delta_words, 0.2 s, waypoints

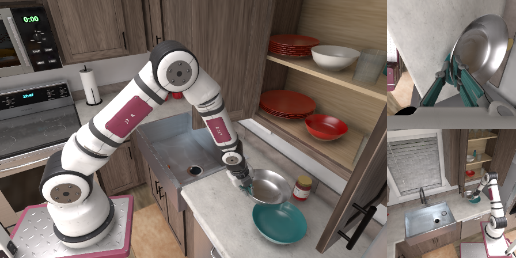R 202 708 637, 34 93 16, 85 -37 36, 7. Camera 912, 0 55 84, 100 1 0

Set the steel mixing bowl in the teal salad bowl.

R right 31 down 11 near 36 cw 8 close 7
